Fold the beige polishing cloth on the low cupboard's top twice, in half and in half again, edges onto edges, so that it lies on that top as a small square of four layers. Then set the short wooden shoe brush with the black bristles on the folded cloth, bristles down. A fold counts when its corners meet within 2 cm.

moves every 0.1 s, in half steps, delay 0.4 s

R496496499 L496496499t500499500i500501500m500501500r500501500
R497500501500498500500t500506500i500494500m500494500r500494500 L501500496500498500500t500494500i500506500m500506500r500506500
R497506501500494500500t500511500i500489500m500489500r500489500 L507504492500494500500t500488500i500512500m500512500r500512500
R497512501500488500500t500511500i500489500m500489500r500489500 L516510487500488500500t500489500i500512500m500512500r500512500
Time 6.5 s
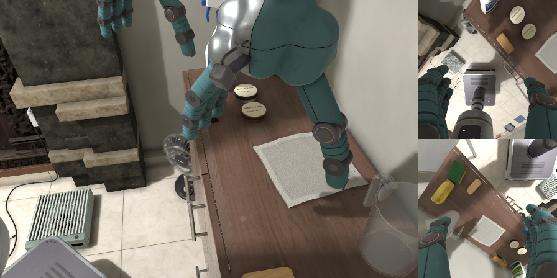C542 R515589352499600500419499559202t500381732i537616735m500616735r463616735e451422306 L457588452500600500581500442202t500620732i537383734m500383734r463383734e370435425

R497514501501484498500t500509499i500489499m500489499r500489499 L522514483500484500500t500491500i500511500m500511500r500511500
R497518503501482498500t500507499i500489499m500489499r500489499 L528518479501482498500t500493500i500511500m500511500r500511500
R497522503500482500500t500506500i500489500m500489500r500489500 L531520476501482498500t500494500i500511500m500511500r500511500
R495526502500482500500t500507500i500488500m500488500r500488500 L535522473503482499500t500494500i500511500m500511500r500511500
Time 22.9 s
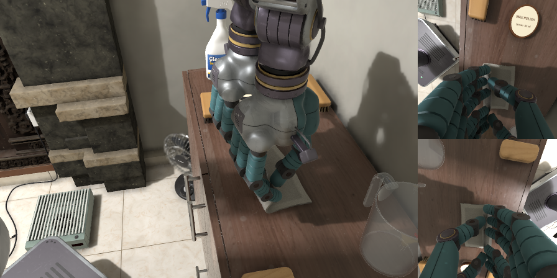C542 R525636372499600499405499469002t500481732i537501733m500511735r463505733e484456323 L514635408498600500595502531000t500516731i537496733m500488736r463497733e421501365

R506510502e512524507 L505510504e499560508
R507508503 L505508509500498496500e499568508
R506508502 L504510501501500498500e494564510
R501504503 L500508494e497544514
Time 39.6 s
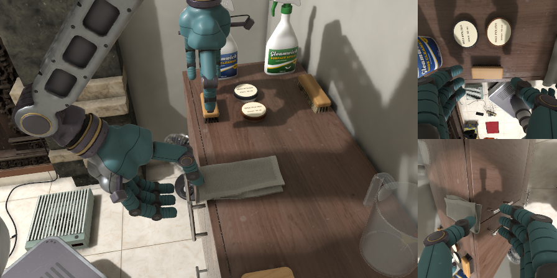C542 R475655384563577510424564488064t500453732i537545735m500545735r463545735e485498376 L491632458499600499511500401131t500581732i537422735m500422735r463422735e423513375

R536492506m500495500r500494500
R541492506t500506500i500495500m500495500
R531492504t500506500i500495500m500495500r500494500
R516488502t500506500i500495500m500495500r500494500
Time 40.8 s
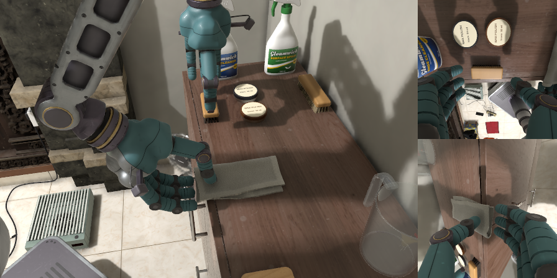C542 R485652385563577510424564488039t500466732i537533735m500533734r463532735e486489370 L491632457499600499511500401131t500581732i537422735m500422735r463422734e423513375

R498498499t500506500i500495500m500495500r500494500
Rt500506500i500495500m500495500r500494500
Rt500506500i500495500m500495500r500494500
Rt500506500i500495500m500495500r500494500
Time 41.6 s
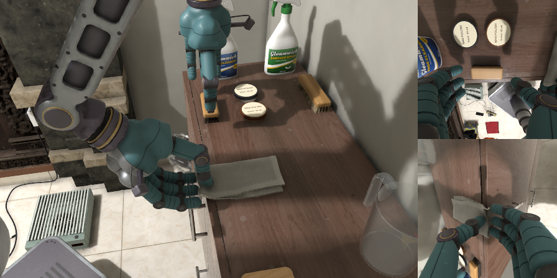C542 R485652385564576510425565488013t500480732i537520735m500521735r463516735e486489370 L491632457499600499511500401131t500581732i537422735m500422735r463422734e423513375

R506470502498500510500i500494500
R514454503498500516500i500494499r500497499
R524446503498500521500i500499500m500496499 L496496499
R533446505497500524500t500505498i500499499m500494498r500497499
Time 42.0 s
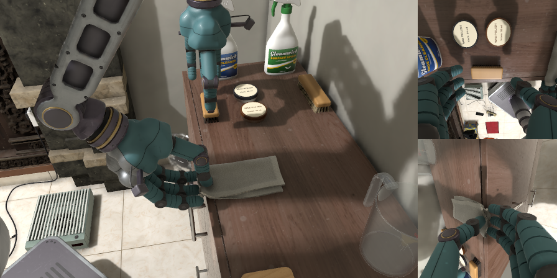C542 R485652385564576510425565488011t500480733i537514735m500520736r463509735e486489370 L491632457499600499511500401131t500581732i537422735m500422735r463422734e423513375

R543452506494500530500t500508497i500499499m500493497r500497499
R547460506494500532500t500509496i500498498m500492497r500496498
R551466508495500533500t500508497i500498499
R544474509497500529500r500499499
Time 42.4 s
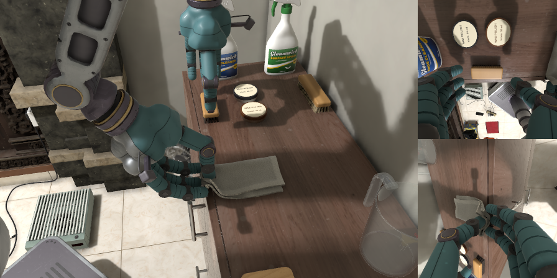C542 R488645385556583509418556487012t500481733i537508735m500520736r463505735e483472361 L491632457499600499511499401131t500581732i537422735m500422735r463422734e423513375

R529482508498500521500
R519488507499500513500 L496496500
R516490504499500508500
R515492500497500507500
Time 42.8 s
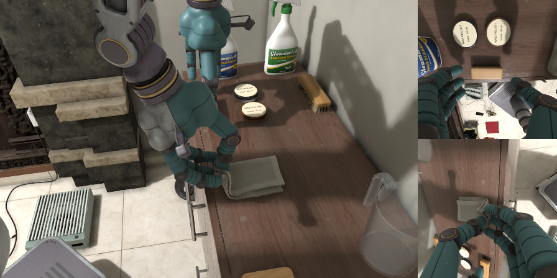C542 R496638386539592505409539485009t500483731i537507733m500520736r463502733e475450348 L491632457499600499511499401131t500581732i537422735m500422735r463422734e423513375

R516494502497500507500 L498496499
R523494507500500506500
R525494508499500508500e532520463
R524494503497500512500e544528444
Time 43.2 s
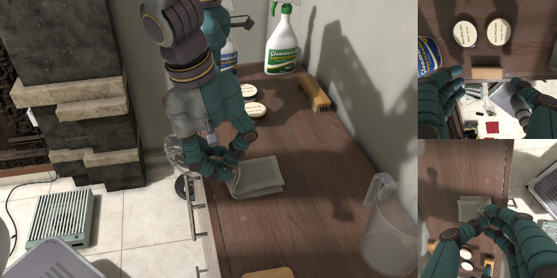C542 R502636388524597504404524484004t500486730i537506733m500518735r463501733e469444351 L491632457499600499510500401131t500581732i537422735m500422735r463422734e423513375

R514494502499500513500e540526449
R504494500e525518471
Re510510491
R496496500
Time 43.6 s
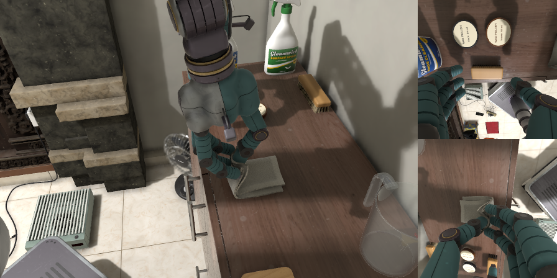C542 R507635388516599502403516484004t500486730i537506733m500519736r463501733e470445350 L491632457499600499511500401131t500581732i537422735m500422735r463422734e423513375

hold
R504498500500500500500
R521500502499500504500
R535504503499500508500
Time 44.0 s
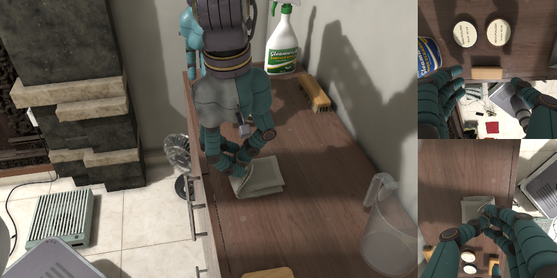C542 R509635389510600502402510484004t500486730i537506733m500519736r463502733e474448343 L491632457499600500511500401131t500581732i537422735m500422735r463422735e423513375

R543504505498502510500
R543506505498502510500
R540508508501500509500
R539512505501500507500
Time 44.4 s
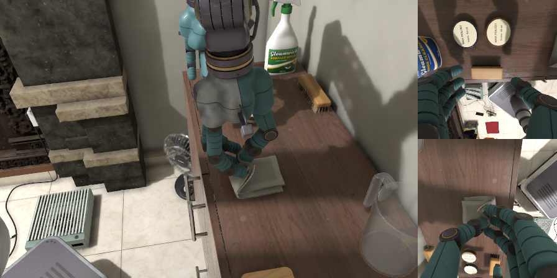C542 R510635389509600501402509484004t500486730i537506733m500519736r463502733e476449342 L491632457499600499510500401131t500581732i537422735m500422735r463422734e423513375

R537518504500500504500
R533520505501500503500
R528520505501500503500
R518514503501500503500
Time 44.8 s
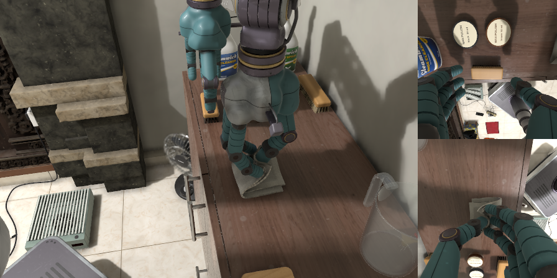C542 R520637390500600499401500484004t500486730i537506733m500519736r463502733e484459335 L491632457499600500510500401131t500581732i537422735m500422735r463422734e423513375

R507504503
hold
hold
hold
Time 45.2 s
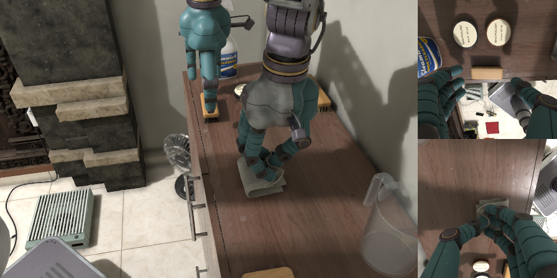C542 R527642391495600499401495484004t500487730i537506733m500519736r463502733e489468333 L491632457499600500510500401131t500581732i537422735m500422735r463422734e423513374

hold
hold
R498496499t500494501i500510502m500502499r500511502
Rt500475502i500527502m500519499r500532503
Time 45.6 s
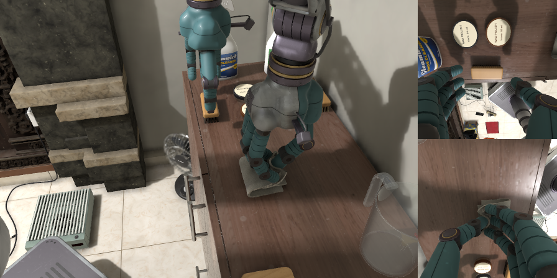C542 R528643392495600499401495484004t500487730i537506733m500519736r463502733e490470333 L491632457499600499511500401131t500581732i537422735m500422735r463422734e423513375

Rt500461502i500533501m500526499r500539502
Rt500465501i500535500m500528500r500528500
Ri500524500m500519500r500524500
Rr500515499
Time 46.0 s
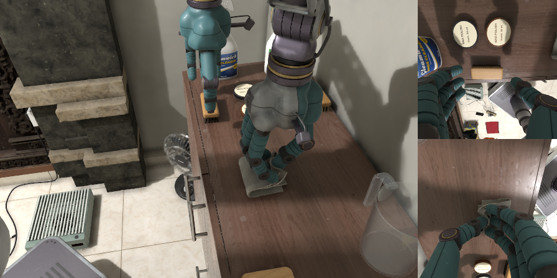C542 R528643392495600500401495484009t500484731i537511734m500520735r463508734e490470333 L491632457499600499511500401131t500581732i537422735m500422735r463422734e423513375

hold
hold
hold
hold
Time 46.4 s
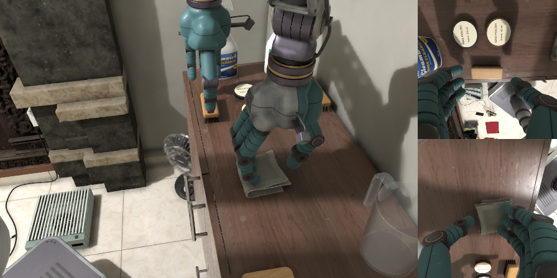C542 R528643392495600500401495484076t500446733i537550735m500551735r463546735e490470333 L491632457499600499511500401131t500581732i537422735m500422735r463422734e423513375

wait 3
R498494499
R500480500500500496500
R502464501499500491500
R496452500500500489500
R486448497502500490500
R478452485501502492500
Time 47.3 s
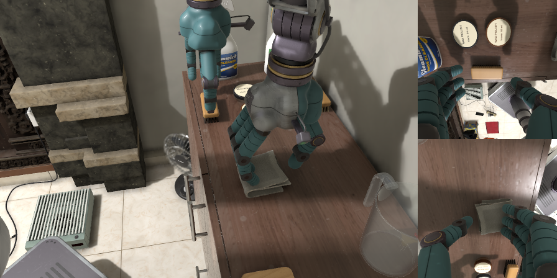C542 R528643392495600500401495484080t500444732i537552735m500553735r463552734e490470333 L491632457499600499511500401131t500581732i537422735m500422735r463422734e423513375

R472458467500502494500
R467470443499506497500
R463480420500508500500
R458486406500508500500
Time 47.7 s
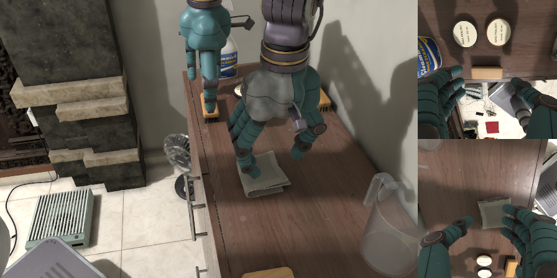C542 R529636392501600500401501485080t500444732i537552735m500553735r463552734e485460333 L491632457499600499511499401131t500581732i537422735m500422735r463422734e423513375

R457486398499510502500
R456484400499510502500
R456484400499510502500
R456484400499510502500
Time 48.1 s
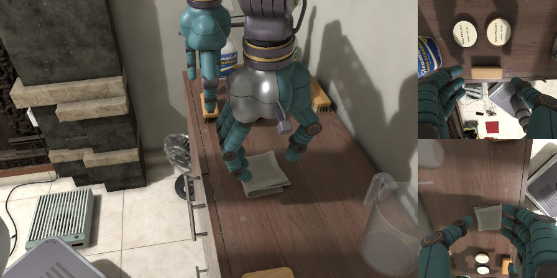C542 R522628380507600501401507489080t500444732i537552735m500553735r463552734e478449328 L491632457499600499511499401131t500581732i537422735m500422735r463422734e423513375

R458486401499510502500
R458486406499510502500 L496506499
R461488411497510503500 L498516499501500498500
R468490429497506503500 L498522499
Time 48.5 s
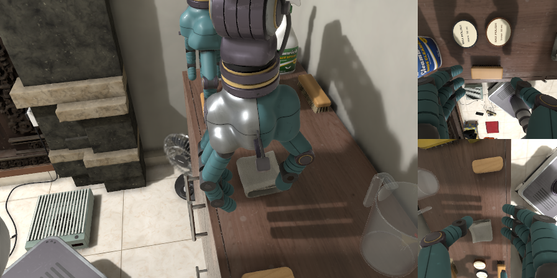C542 R514626362508600502400508495080t500444732i537552735m500553735r463552734e471439318 L491632457499600499511499401131t500581732i537422735m500422735r463422734e423513375

R476492452497504501500 L496518499
R489494474 L496510499501500498500
R494496493
hold
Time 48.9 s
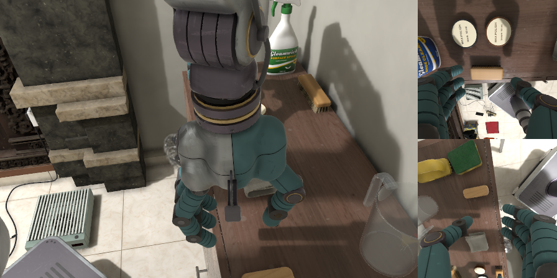C542 R505623338508600502400508504080t500444732i537552735m500553735r463552734e464433309 L491634457499600499510500401131t500581732i537422735m500422735r463422734e423514376

hold
hold
hold
hold
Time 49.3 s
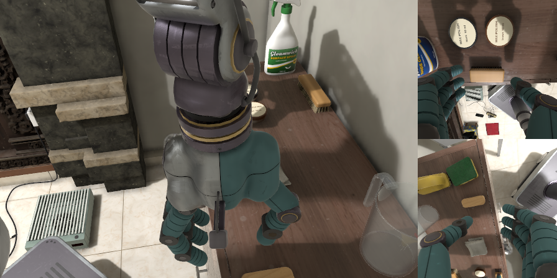C542 R502622332508600501400508505080t500444732i537552735m500553735r463552734e462431306 L491637457500600500510500401131t500581732i537422735m500422735r463422734e423515376

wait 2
R503500514t500496500i500505500m500504500r500505501
R508504529499498502500t500490500i500511500m500510500r500510501
R514510545499494502500t500485500i500515500m500515500r500515500
R519512553499492502500t500482500i500517500m500517500r500517500
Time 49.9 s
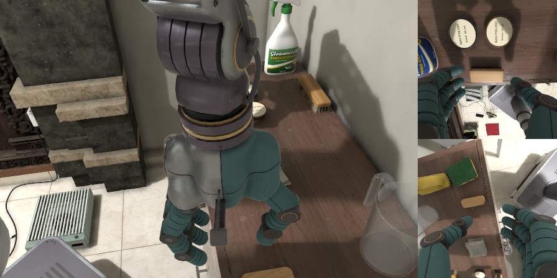C542 R502622332507600501400507505080t500444732i537552735m500553735r463552734e462431306 L491637457500600500510500401131t500581732i537422735m500422735r463422734e423515375

R522512558501492503500t500481500i500518500m500518500r500518500
R524510559501494503500t500484500i500515500m500515500r500515500
R524512559501494503500t500490499
R523512561500492500500m500504499
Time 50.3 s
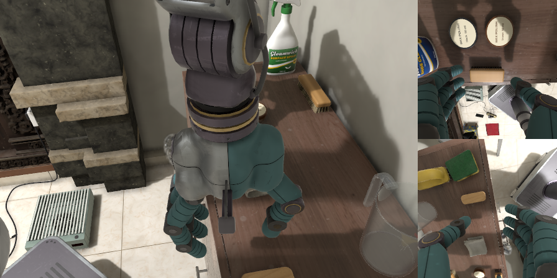C542 R504624337506600500400506503098t500436732i537562735m500562735r463562735e465434309 L491637457500600500511500401131t500581732i537422735m500422735r463422734e423515375

R523512561500492500500
R522512563502492501500
R523512561502492501500
R524514559502492501500
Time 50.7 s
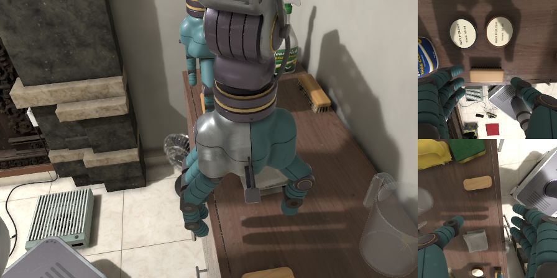C542 R509627350503600500400503498136t500417732i537581735m500581735r463581735e472440313 L491637457500600500510500401131t500581732i537422735m500422735r463422734e423515375

R524516559502494501500
R524518557500494500500
R524520553501494498500
R521520545501494496500
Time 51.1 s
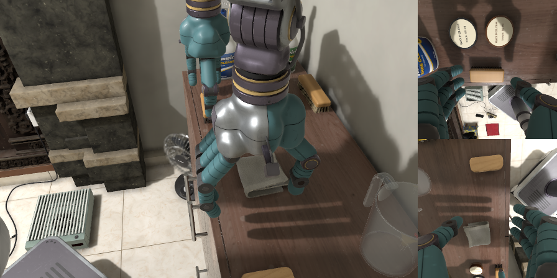C542 R514631362501600500400501493138t500416732i537582735m500582734r463582735e478448318 L491637457500600500510500401131t500581732i537422735m500422735r463422734e423515375

R517518533
R512512524503498497500
R504504512
hold
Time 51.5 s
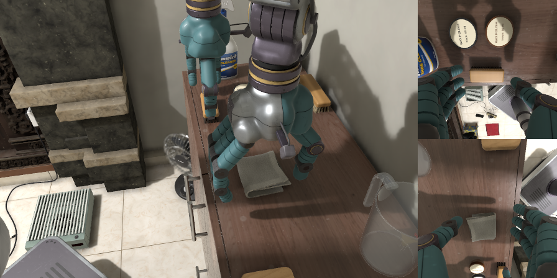C542 R521636376498600499401498487139t500416732i537582735m500582734r463582735e484456325 L491637457500600500510500401131t500581732i537422735m500422735r463422734e423515375

hold
hold
hold
hold
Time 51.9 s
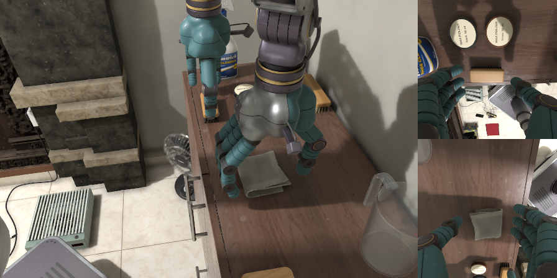C542 R524640382499600500401499485139t500416732i537582735m500582734r463582735e486461328 L491637457500600500511500401131t500581732i537422735m500422735r463422734e423515375

R499496497
hold
R499494497
hold
hold
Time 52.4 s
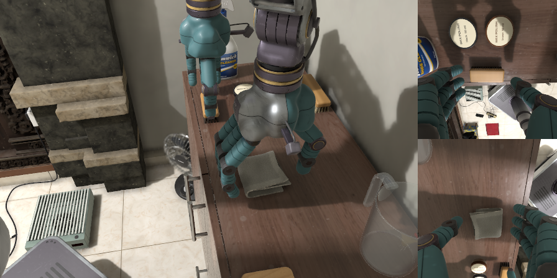C542 R524640382499600501401500485139t500416732i537582735m500582734r463582735e486461328 L491637457500600500511500401131t500581732i537422735m500422735r463422734e423515375

hold
R496510500498498499500
R494522500
R494526500
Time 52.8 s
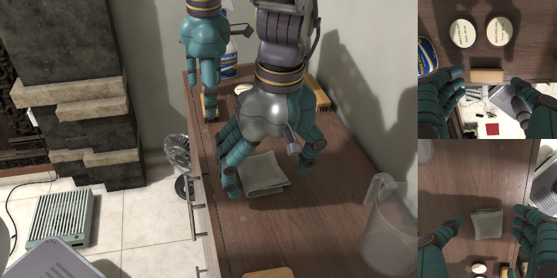C542 R524639382499600501401500485139t500416732i537582735m500582734r463582735e486461328 L491637457500600500510500401131t500581732i537422735m500422735r463422734e423515375

R494520500
R494516500
R496514500
R496514499
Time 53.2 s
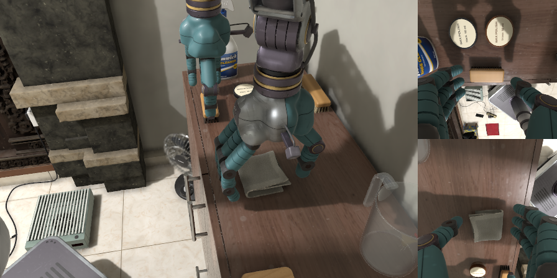C542 R524643382500600500401499484139t500416732i537582735m500582734r463582735e487462329 L491637457500600500510500401131t500581732i537422735m500422735r463422734e423515375

R496512499
R496506499
hold
hold
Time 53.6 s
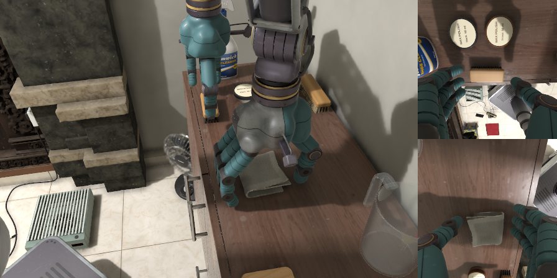C542 R523647382500600500401499484139t500416732i537582735m500582734r463582735e488466331 L491637457500600500511500401131t500581732i537422735m500422735r463422734e423515375

R498494499t500509500i500495499m500494500r500495499
Rt500514500i500490499m500488500r500490499
Rt500512500i500488500m500487500r500488500
Rt500499500i500500501m500500501r500500501
Rt500500501i500500501m500501500r500500501
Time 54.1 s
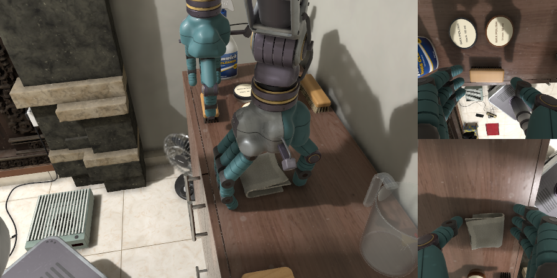C542 R523649382499600500401499484138t500416732i537582735m500582734r463582735e489467332 L491637457500600500511500401131t500581732i537422735m500422735r463422734e423515375

Rt500496500i500496500m500497500r500496500
R496496500t500502500i500496500m500496500r500496500
Rt500504500i500496500m500496500r500496500
Ri500498500r500498500
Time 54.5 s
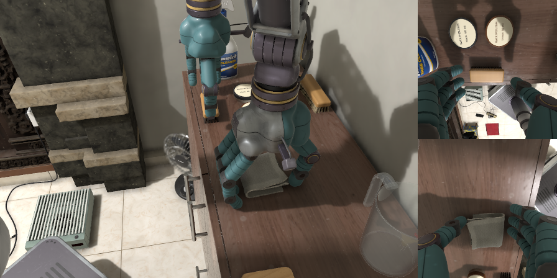C542 R523649381500600500401500484120t500425732i537574735m500573735r463574735e489467332 L491637457500600500511500401131t500581732i537422735m500422735r463422734e423515375

Rt500501500i500499500m500499500r500499500
Rt500503500i500497500m500497500r500497500
Rt500506500i500496500m500495500r500496500
Rt500501500i500500499m500499500r500500499
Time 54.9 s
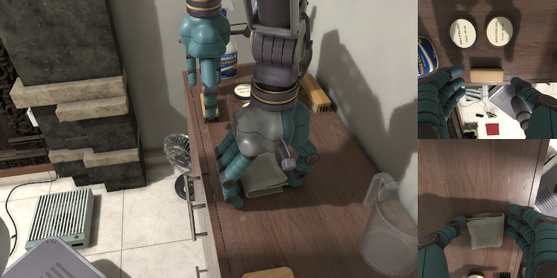C542 R523649382500600500401500484115t500426732i537570735m500569735r463570735e489467332 L491637457500600500511500401131t500581732i537422735m500422735r463422734e423515375

Rt500500499i500501500m500501500r500501500
Rt500499500m500502500
hold
R496494499m500501500
R494486500
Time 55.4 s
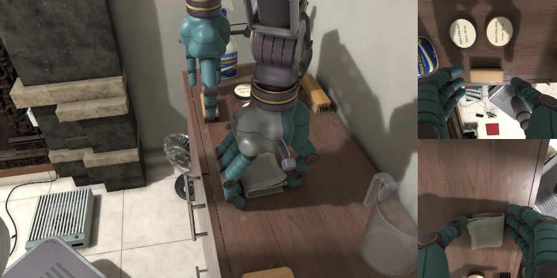C542 R523649382500600500401500484108t500430732i537567734m500566735r463567734e489467332 L491637457500600500511500401131t500581732i537422735m500422735r463422734e423515375

R493480501499500502500
R490478504
R490482504499500504500
R488484504
R488482504499500504500
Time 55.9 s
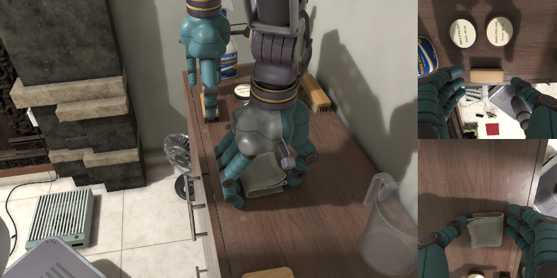C542 R522648382500600500401500484110t500429732i537569735m500568735r463568735e489466332 L491637457500600500511500401131t500581732i537422735m500422735r463422734e423515375

R488482504500500504500
R490482504
R493490501499500502500
hold
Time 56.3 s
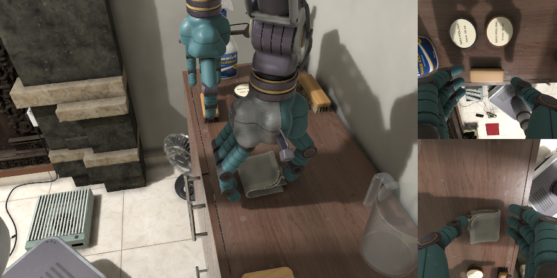C542 R521644383497600499401497484110t500429732i537569735m500568735r463568735e488464331 L491637457500600500511500401131t500581732i537422735m500422735r463422734e423515375

hold
R498496499
Rt500504500i500496500m500496500r500496500
R497496501t500505500i500495500m500495500r500495500
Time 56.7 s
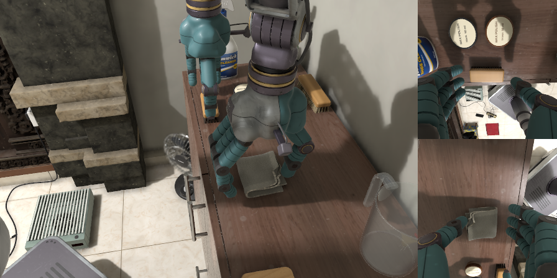C542 R519642383496600499401495484110t500429732i537569735m500568735r463568735e487463330 L491637457500600500511500401131t500581732i537422735m500422735r463422734e423515375

R497496503i500495500m500495500r500495500
R496496505t500505500i500495500m500495500r500495500
R496496505t500505500i500495500m500495500r500495500
R496496505t500505500i500495500m500495500r500495500
R499496504t500505500i500495500m500495500r500495500
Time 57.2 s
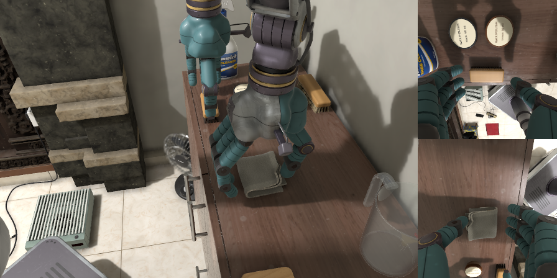C542 R519642383495600499401495484105t500432732i537566735m500565735r463565735e487463330 L491637457500600500511500401131t500581732i537422735m500422735r463422734e423515375

R500496504t500505500i500495500m500495500r500495500
R502496505t500505500i500495500m500495500r500495500
R503496503t500505500i500495500m500495500r500495500
R504496501t500505500i500495500m500495500r500495500
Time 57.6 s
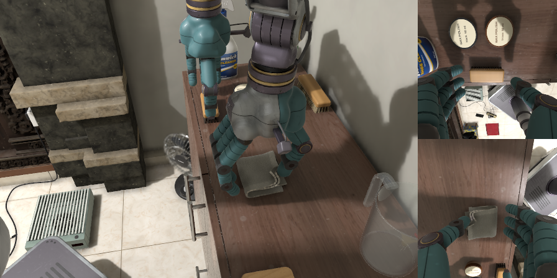C542 R519642385495600499401495484094t500437732i537560735m500559735r463560735e487464330 L491637457500600500511500401131t500581732i537422735m500422735r463422734e423515375

R504496500t500505500i500494500m500495500r500494500
R503496499t500505500i500494500m500495500r500494500
R503498499t500505500i500494500m500495500r500494500
R502498501t500506500i500494500m500495500r500494500
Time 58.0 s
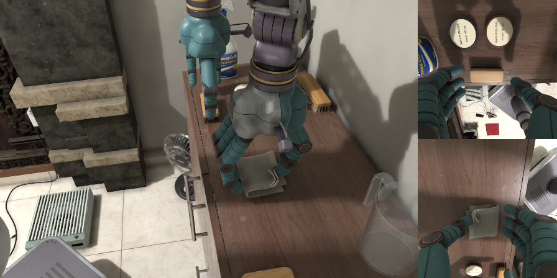C542 R520642386495600499401495484085t500441732i537555735m500554735r463555735e488464331 L491637457500600500511500401131t500581732i537422735m500422735r463422734e423515375

R504496501t500506500i500494500m500495500r500494500
R504496500t500506500i500494500m500495500r500494500
R504496500t500506500i500494500m500495500r500494500
R502496501t500506500i500494500m500495500r500494500
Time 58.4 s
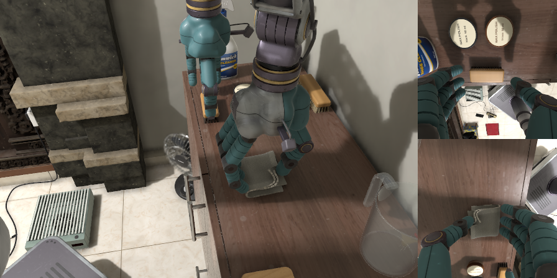C542 R521642386495600499401495484072t500448732i537548735m500548735r463547735e488465331 L491637457500600500511500401131t500581732i537422735m500422735r463422734e423515375

R504494501t500506500i500494500m500495500r500494500
R504496501t500506500i500494500m500495500r500494500
R504496501t500506500i500494500m500495500r500494500
R502496501t500506500i500494500m500495500r500494500
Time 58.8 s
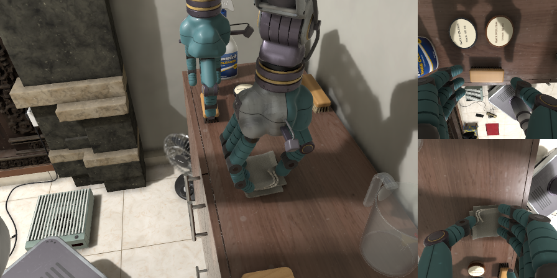C542 R522643386495600499401495484059t500454732i537540735m500542735r463540735e489466330 L491637457500600500511500401131t500581732i537422735m500422735r463422734e423515375

R503496499t500506500i500494500m500495500r500494500
R503496499t500506500i500494500m500495500r500494500
R504496501t500506500i500494500m500495500r500494500
R504494501t500506500i500494500m500495500r500494500
